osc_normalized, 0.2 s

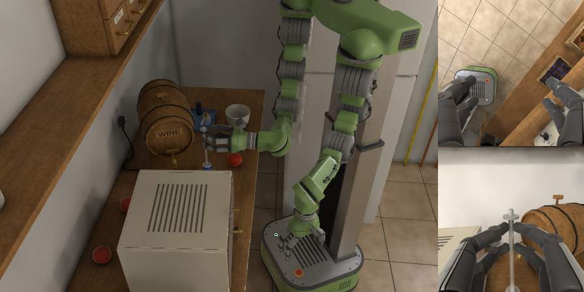R 541 33 324, 86 -51 -1, -51 -86 1, 4, tips 19 -9 147, 18 11 146, -18 10 147, -18 -9 147. L 372 448 131, 0 0 -100, 100 9 0, 106, tips 18 61 147, 18 -61 147, -18 -61 147, -18 60 146. Base. Camera 871 1171 1286, -24 -72 -65, -94 35 -4

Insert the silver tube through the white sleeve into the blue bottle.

[-0.001, 0.000, -0.034, 0.000, 0.000, 0.000, 1.00, 0.000, 0.000, 0.000, 0.000, 0.000, 0.000, 0.000, 0.000, 0.000, 0.000, 0.000, 0.000, 0.000, 0.000, 0.000, 0.000, 0.000, 0.000, -0.68, 0.000, 0.000, 0.000, 0.000, 0.000, 0.000, 0.000, 0.000, 0.000, 0.000, 0.000, 0.000, 0.000, 0.000, 0.000]
